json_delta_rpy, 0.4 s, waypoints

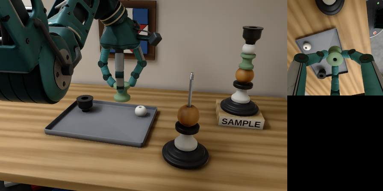R 527 34 1019, 0 0 -100, -76 64 0, 37, tips 0 -27 152, 23 13 152, -23 13 152. Base. Camera -19 -210 1249, 87 30 -40, 33 -95 1

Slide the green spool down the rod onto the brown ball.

{"arm": {"position": {"x": -7.3, "y": -118.6, "z": 99.7}, "rotation": {"roll": 0.0, "pitch": 0.0, "yaw": 0.5}, "grip": 0.15, "thumb": {"thumb_x": 0.0, "thumb_y": 9.5, "thumb_z": -3.5}, "index": {"index_x": -12.8, "index_y": -7.3, "index_z": -5.4}, "middle": {"middle_x": 12.9, "middle_y": -7.3, "middle_z": -5.3}}}
